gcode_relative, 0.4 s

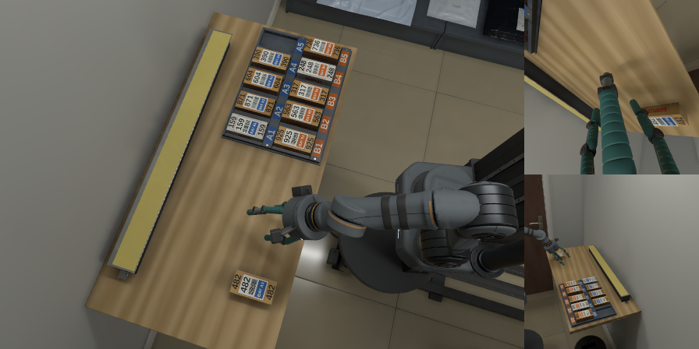R 530 131 22, 55 -12 -83, -81 16 -56, 80. Camera 516 374 1028, 3 -34 -94, -99 -10 0

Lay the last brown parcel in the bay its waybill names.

G91 G1 X16.3 Y90.1 Z-0.7 A0.2 B0.3 C0.4 S79.7
